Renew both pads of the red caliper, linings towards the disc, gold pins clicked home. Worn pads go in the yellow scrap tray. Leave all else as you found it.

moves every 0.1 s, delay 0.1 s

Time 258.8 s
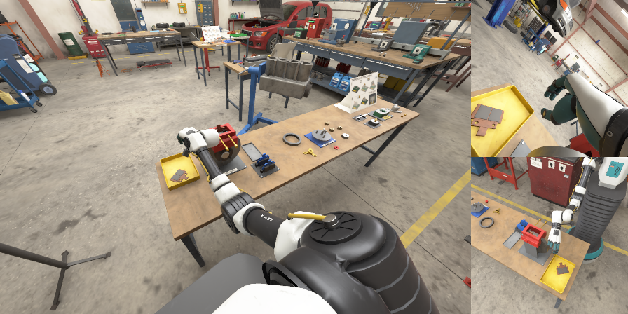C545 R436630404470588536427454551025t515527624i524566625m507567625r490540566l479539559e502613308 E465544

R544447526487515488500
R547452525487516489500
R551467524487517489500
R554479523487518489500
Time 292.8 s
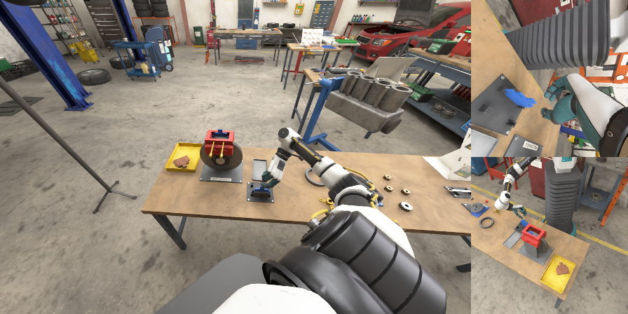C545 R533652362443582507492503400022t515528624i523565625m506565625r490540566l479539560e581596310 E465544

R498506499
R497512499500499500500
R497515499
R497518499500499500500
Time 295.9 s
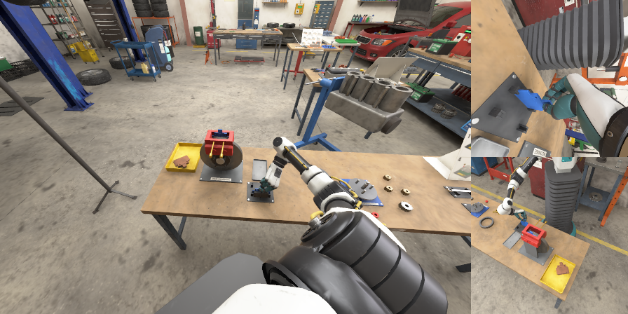C545 R532665362443582506494502400000t515539624i523554626m506554625r491539560l479539554e573605309 E465544

R500482499
R500476499
R500468499m500493496r499501499l500501499
R500460499
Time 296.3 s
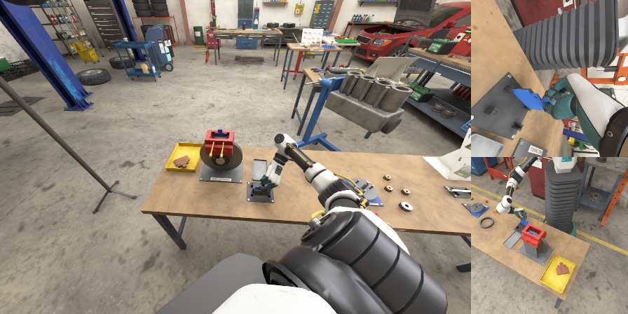C545 R532659362443582506494503400000t515539624i524554625m506554625r491540558l479540553e576602309 E465544

R498455500500501500500
R496456501500503500500r500501499l500501499
R492464504501508499500
R487476509502514498500
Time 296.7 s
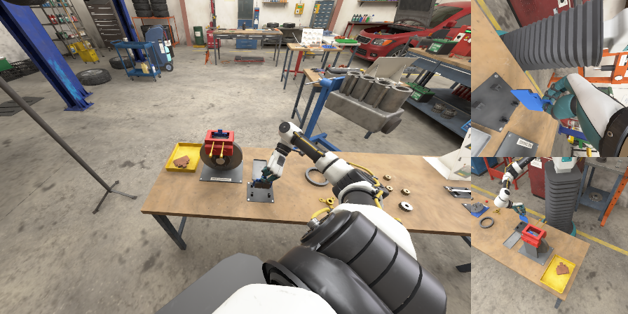C545 R532644363443582507492503400000t515539624i524554625m507554625r490541557l478541552e584591311 E465544

R482486514503520498500r500501499
R480493517504524499500
R481496518504525499500
R483496518503526499500
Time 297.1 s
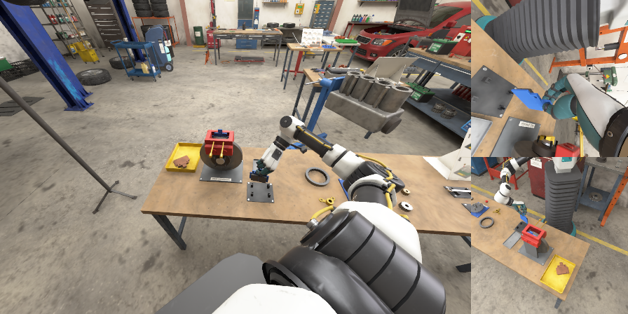C545 R526638368449583523468507405000t515539624i524554625m507554625r490542556l478542551e588585311 E465544

R485495517501526499500
R488495517501527499500
R491495516500526500500
R495494516500526500500
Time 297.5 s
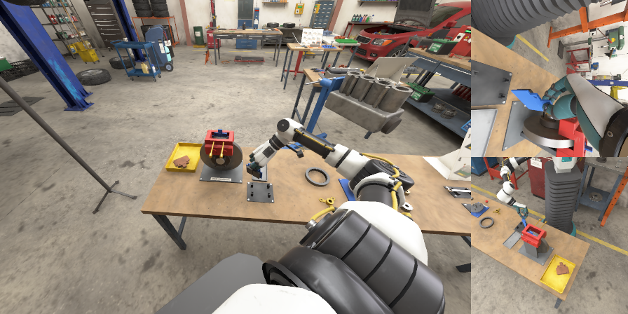C545 R521637375460583538441509420000t515539624i524554625m507554625r490542556l478542551e590582310 E465544

R497493516499527500500
R499493515499526499500
R501492515498526500500
R502491515498526500500
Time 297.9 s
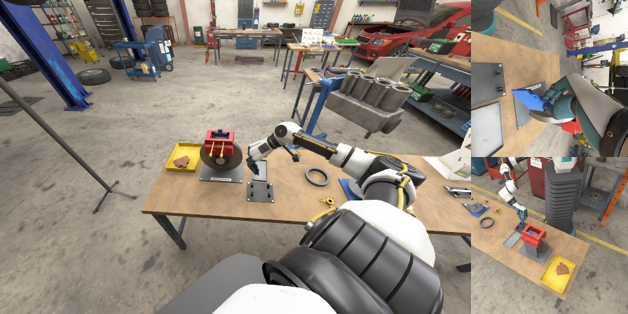C545 R520635383479584549414508449000t516539624i524554625m507554625r490542556l478542551e593578309 E465544

R502488514499527499500
R501485514500527499500
R499480515501526499500
R497476516503525499500
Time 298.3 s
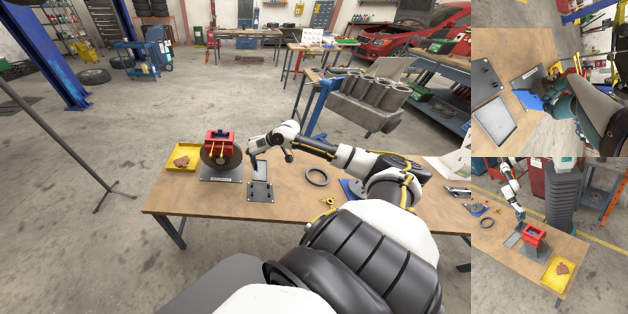C545 R522632389498586552402509483000t516539624i524554625m507554625r490542556l478542551e594576308 E465544

R494469516506525499500
R492463517508525499500
R488456517509525499500
R484452515509525500500
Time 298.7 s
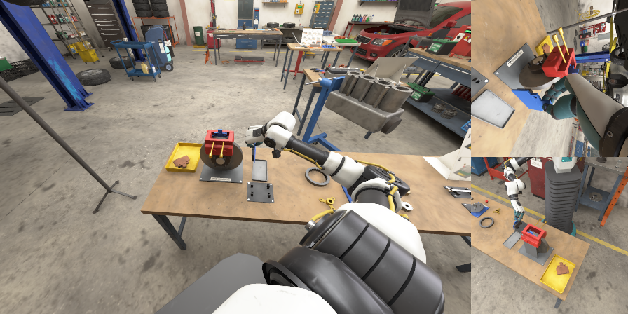C545 R521621396517582554402509517000t516539624i524554625m507554625r490542556l478542551e588589308 E465544

R478449512507526502500
R473448508505526504500
R466450503501525505500
R460454500498525506500
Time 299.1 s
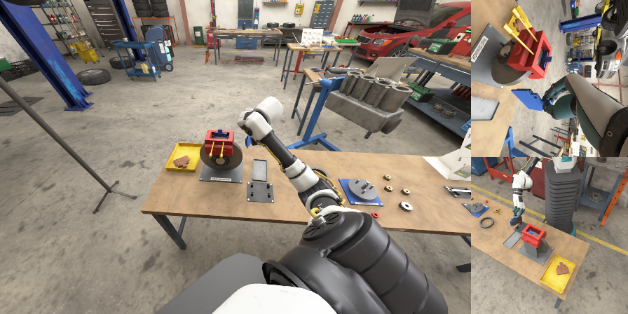C545 R515602402533578553413503550000t516539624i524554625m507554625r490542556l478542551e557609315 E465544

R455462498496525506500
R453472499495525504500
R453482501496524501500
R455491504498524497500
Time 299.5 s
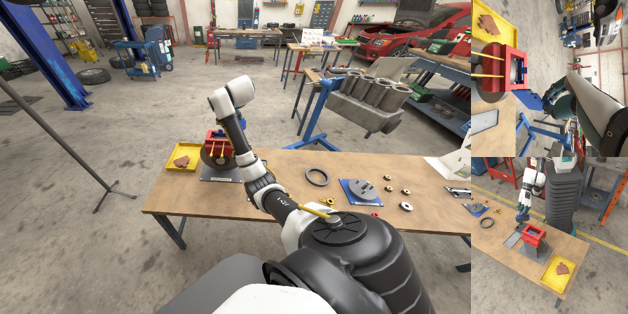C545 R500589402542583536435499576000t516539624i524554625m507554625r490542556l478542551e515606321 E465544

R458499507501523493500
R461505509504520490500
R466507508506515489500
R475506505506509491500
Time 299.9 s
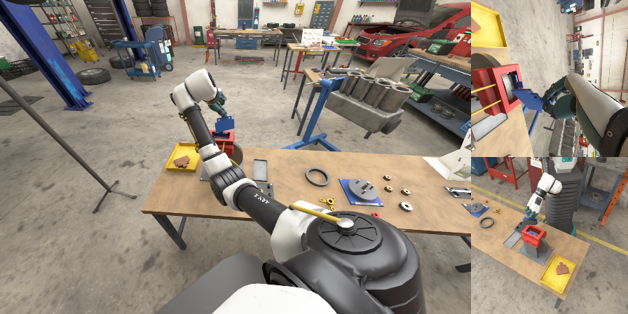C545 R487587405554581522459502591000t516539624i524554625m507554625r490542556l478542551e492596318 E465544

R485502502505505494500
R493500500
R498498499501500499500
hold
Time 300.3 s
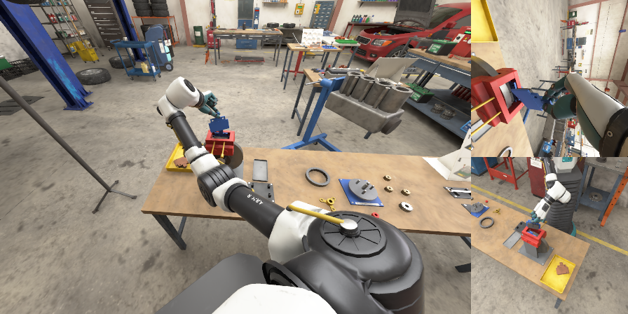C545 R478590407565574519471500596000t516539624i524554625m507554625r490542556l478542551e486593316 E465544

hold
hold
hold
hold
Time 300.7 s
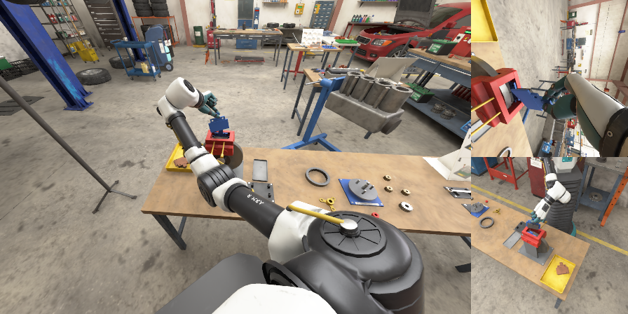C545 R478590407565573520471500596000t516539624i524554625m507554625r490542556l478542551e486593316 E465544

R500497497
hold
hold
hold
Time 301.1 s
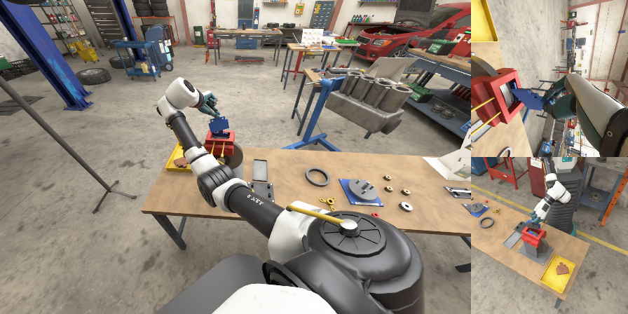C545 R478590407565573520471500596000t516539624i524554625m507554625r490542556l478542551e486593315 E465544

R499501497501500499500t502514495r500501500
R499506497
R498512497502499498500
R499514497
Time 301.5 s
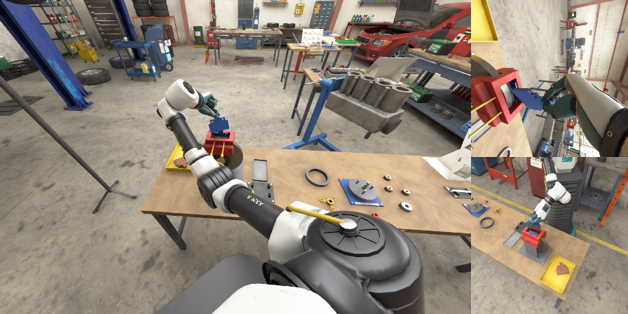C545 R478591407565573520471499596000t516538624i524554625m507554625r490543556l478542551e486594315 E465544

R498513497502499499500
R499510498
R499507499500500503500
R500504500499500505500
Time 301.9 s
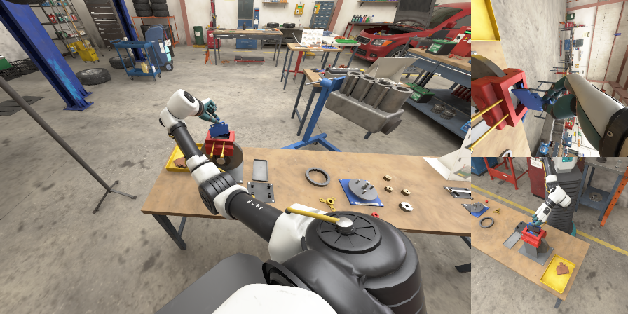C545 R478597406566571523470498595000t516539624i524554625m507554625r490543556l478542551e487598312 E465544

R503502500498501507500
R504501499498503507500
R505500498499509506500
R503499496500514504500
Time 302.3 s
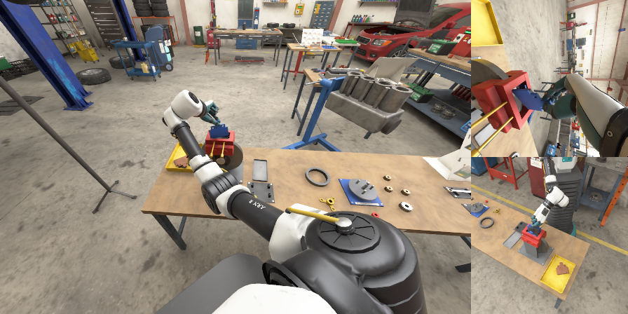C545 R478600407560577520471498596000t516538624i524554625m507554625r490543556l478542551e489599313 E465544

R502499495500518502500
R501499494500519501500
R501498493499517501500
R500500492498514501500
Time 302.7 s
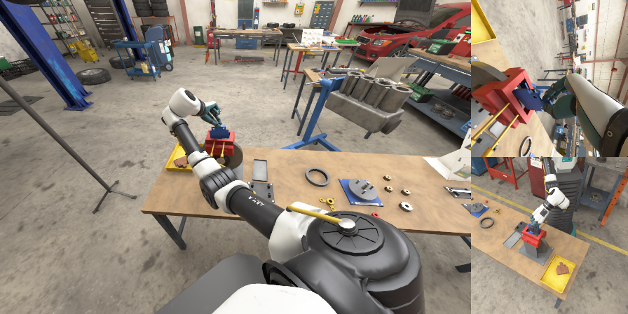C545 R479601405560580506493497600000t516538624i524554625m507554625r490543556l478542551e487595315 E465544

R500502492497508500500
R500504493497503500500
R500506494
R499508496499500500500
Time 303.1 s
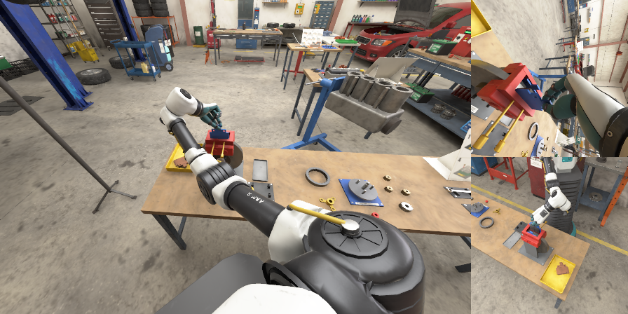C545 R480602403560580496506500600000t516539624i524554625m507554625r490543556l478542551e486592316 E465544

R499507498
R499504498
R500501498
hold
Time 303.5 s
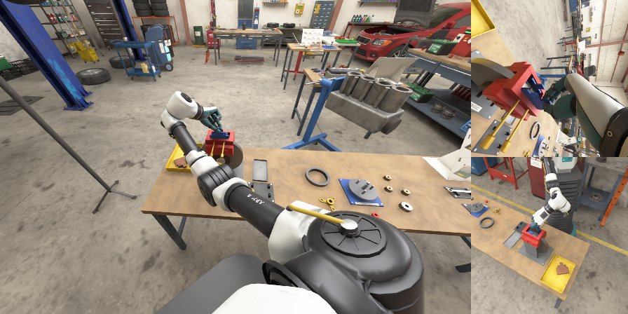C545 R480606402560580495506502600000t516538624i524554625m507554625r490543556l478542551e486593316 E465544

hold
R500500498
R500503498
R500507498501500500500
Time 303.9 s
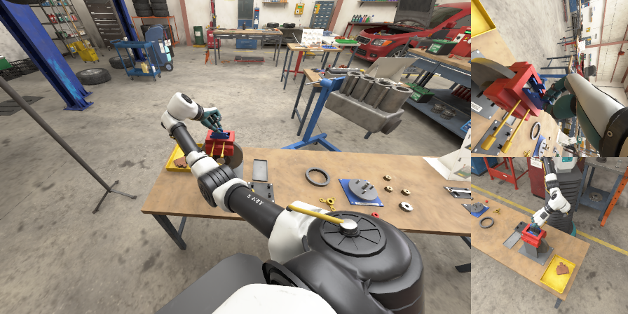C545 R480607402560580495506502600000t516538624i524554625m507554625r490543556l478542551e487593315 E465544

R500511498502500500500
R500513498503500500500
R499512498503500500500
R499509498
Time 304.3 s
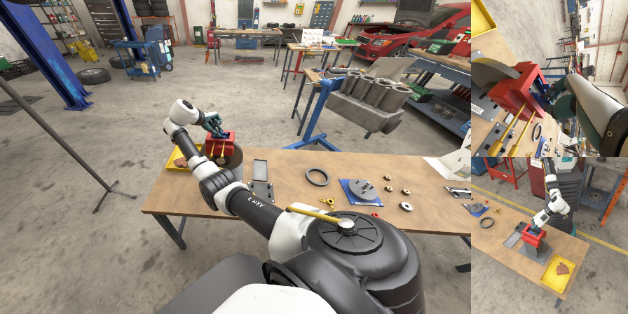C545 R480612402560580497506499600000t516539624i524554625m507554625r490543556l478542551e487596314 E465544

R499505498
R500501498501500500500
hold
hold
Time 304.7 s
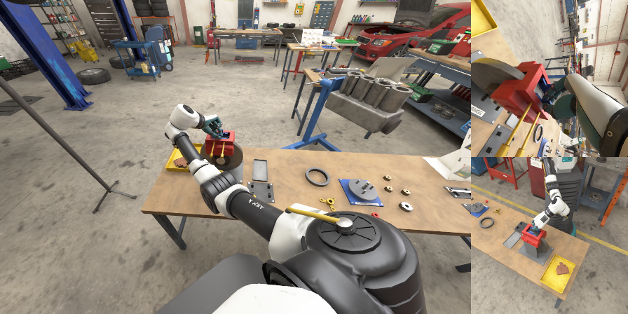C545 R480615402560580498506498600000t516539624i524554625m507554625r490543556l478542551e488598313 E465544

hold
R500498498t500507498i499496499m499497499
Rt500499500i500499500m500499500
Rt500498500i500502500m500502500
Rt500496500i500504500m500504500
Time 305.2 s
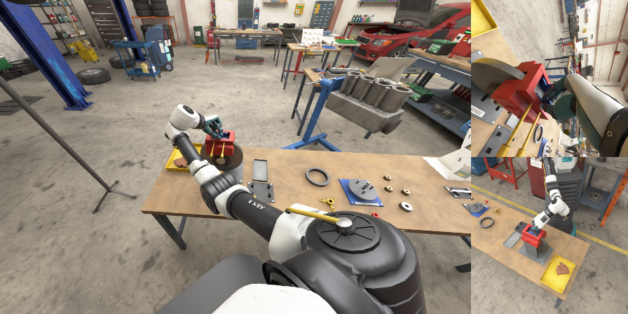C545 R480615402560580499506497600002t516537625i525555626m507555626r490543556l478542551e488598313 E465544

Rt500490500i500511500m500511499r500499502l500499501
Rt499491500i500510500r500500504l500500503
Rt499494500r500499504l500499504
Ri499502500r500498506l501497504
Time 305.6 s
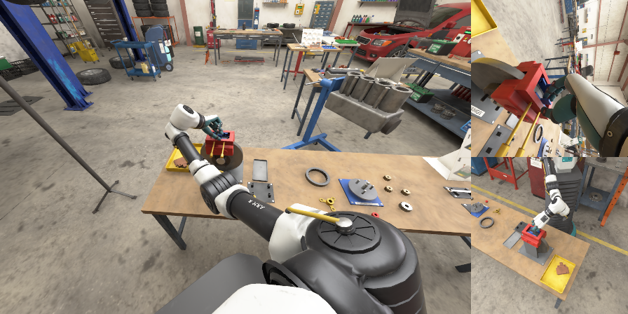C545 R480615402560580498506497600021t515529625i524565626m507565625r490543559l478541553e488598313 E465544

Rm499500501r500498505l501498505
Rr500499504
hold
Rr500500502l500500502
R499496499
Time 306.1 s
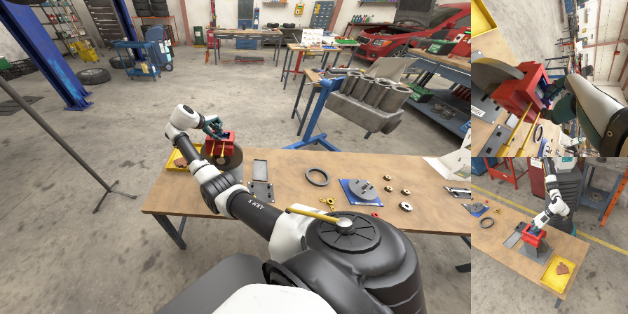C545 R480615402560580498506497600023t515528625i524565626m506566626r490541565l479539558e488598313 E465544

R498493499
R496487499
R494480498
R494475498
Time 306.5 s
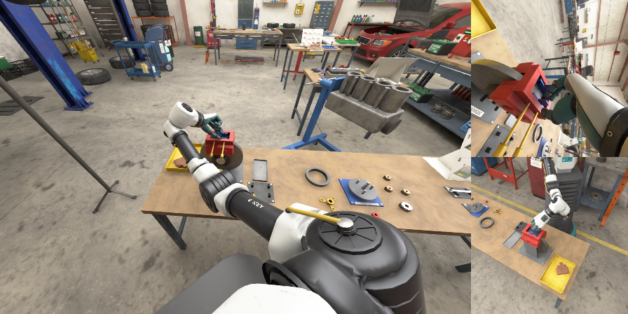C545 R479612402560580498506497600023t515528625i524565626m506566626r490541566l479539560e487597313 E465544

R495474499
R498480499
R499488499
hold
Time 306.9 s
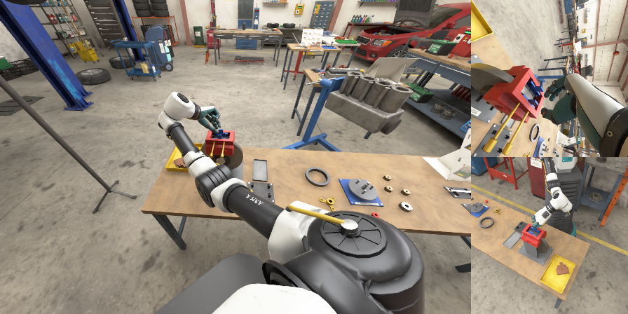C545 R477604403560580498506497600023t515528625i524565626m506566626r490541566l479539560e485593315 E465544

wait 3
Rt500499500i500502500m500499499
Rt500491502i499512502m500492494
Rt500477502i497526502m499481477
Rt500466499i495532499m500480461
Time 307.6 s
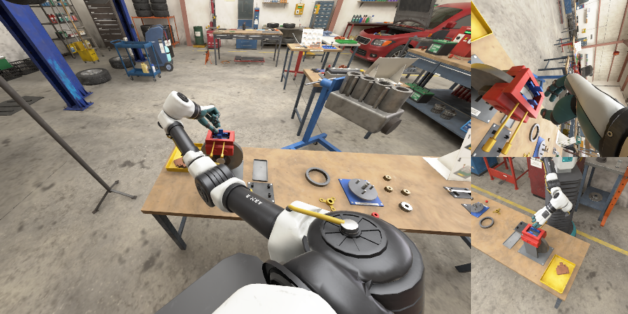C545 R477604403560580498506497600025t515526625i523569626m506563624r490541566l479539560e485592315 E465544

Rt500469497i493528496m500488463
Ri494516496m501496475
hold
Rm500499494
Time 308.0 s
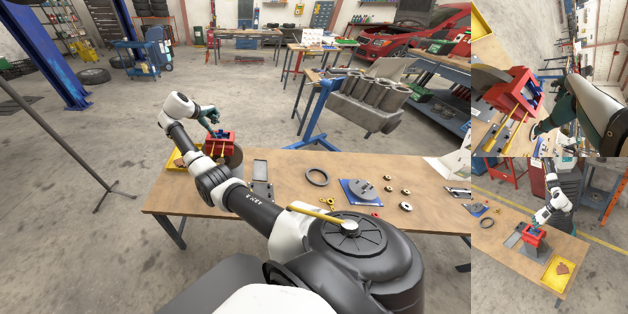C545 R477604403560580498506497600070t515489623i516605624m506543580r490541566l479539560e485592315 E465544

Rm500501496
R500496495500498499500t500516502i500489502m500501497
R499494490501494497500
R501493484501488495500t500514501i500487501
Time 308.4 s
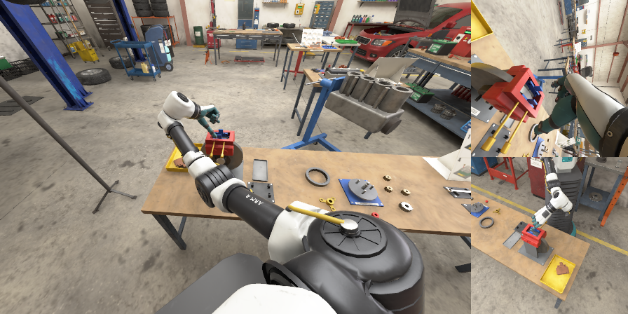C545 R477604402560580499504497600061t515496625i515599625m506544575r490541566l479539560e485593315 E465544

R505494478502481494500t500508500i500489500
R511496475502475495500t500508499i500489499
R516501477503471497500t500510500i500489500
R516503479502469499500t500509500i500488500
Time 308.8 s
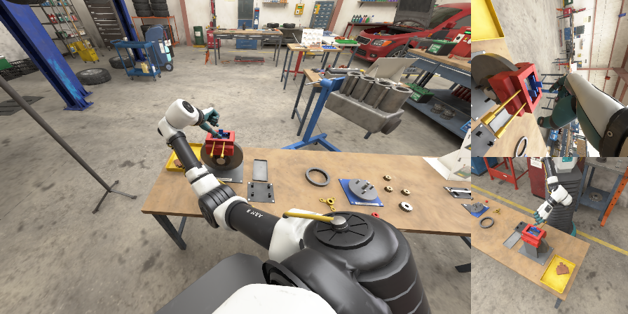C545 R480602395563575519477495597040t515509625i515585625m506544575r490541566l479539560e487605306 E465544

R512504480501468500500t500510500i500488500
R507502477499469500500t500509500i500488500
R503502472497469498500t500509500i500495500
R501503470496469497500t500508500i500495500
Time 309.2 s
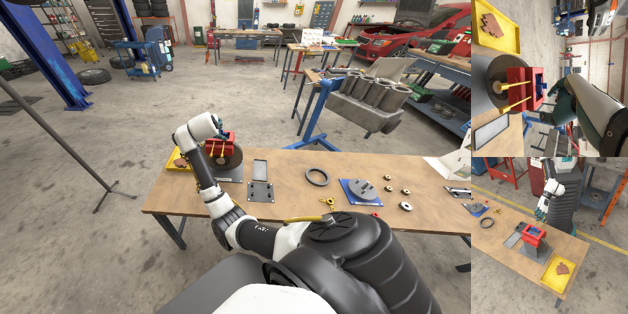C545 R483604388549575544438495578022t515521625i515571625m506544574r490541566l479539560e496618296 E465544

R500506473495469496500t500504500i500496500
R501510480494469498500t500502499i500496499
R502514488493469500500t501507498i501491498m500500498r500500499l500500498
R503516492491471502500t500501500i499499500m501500500r499500500l501500500
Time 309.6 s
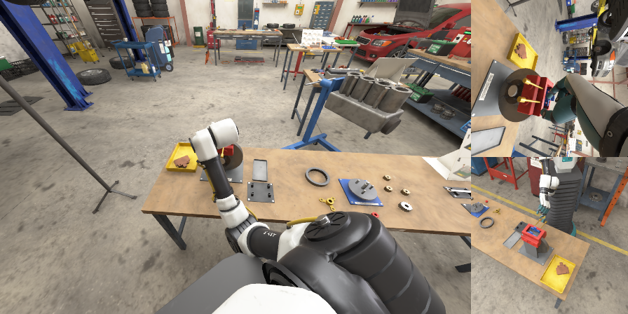C545 R483607380533576556414501550014t515526625i515567625m506544574r490541566l479539560e506625293 E465544

R503517493489473504500i499501501m500500501
R503514491489478504500m500500501r500500501l500500501
R503510491490484503500
R502505493493491503500
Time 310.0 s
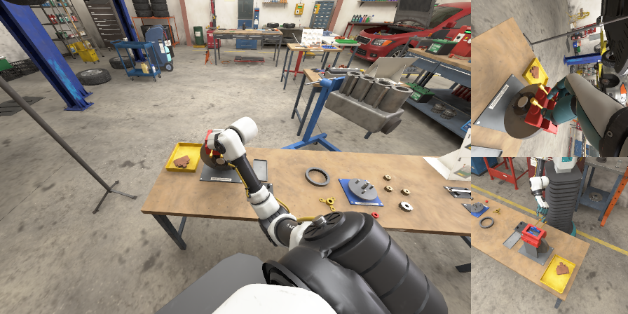C545 R483614376508584553401502513013t515527625i515566626m506544574r490540566l479539560e531625300 E465544

hold
R500500499498499501500
hold
hold
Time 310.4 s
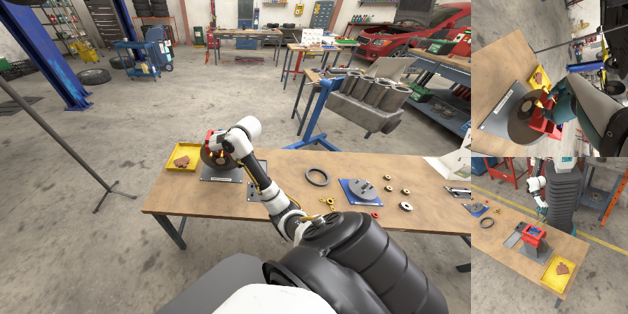C545 R483616375504587549400500507013t515527625i515566626m506544574r490540566l478539560e540623303 E465544

hold
R499498499
hold
hold
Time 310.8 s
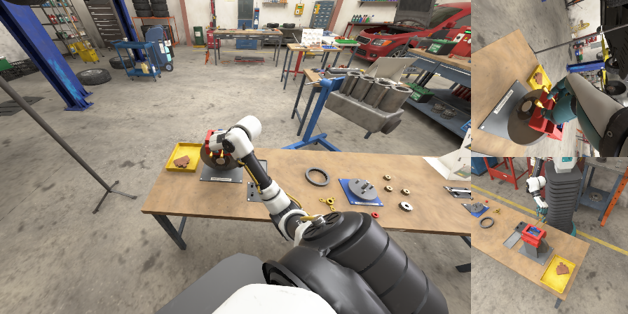C545 R483616375503587549400500507013t515527625i515566626m506544574r490540566l478539560e541623303 E465544

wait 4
R499499500
hold
hold
hold
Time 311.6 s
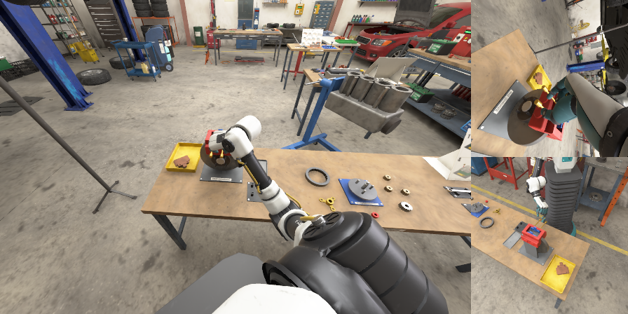C545 R483616376504587549400500507013t515527625i515566626m506544574r490540566l478539560e540623304 E465544

R499500498502500500500
R499504498503500500500
R499509498505500500500
R499512498506500500500
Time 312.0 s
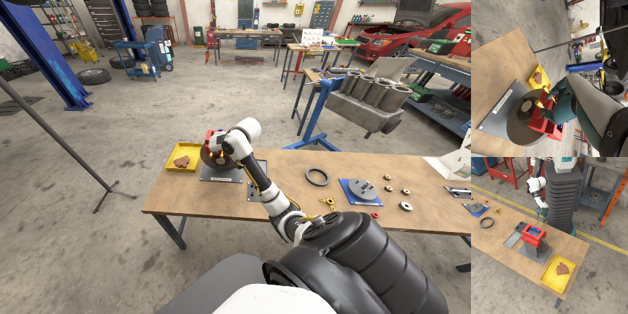C545 R483617375503586551400500507013t515527625i515566626m506544574r490540566l478539560e540624302 E465544

R499512499506500500500
R499511499505500499500
R499508500
R499505500
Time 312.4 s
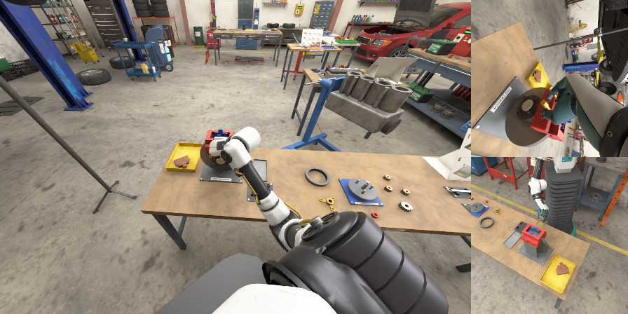C545 R483622376504582557400500507013t515527625i515566626m506544574r490540566l479539560e540627296 E465544

hold
hold
hold
Rt500507500i501494500
hold
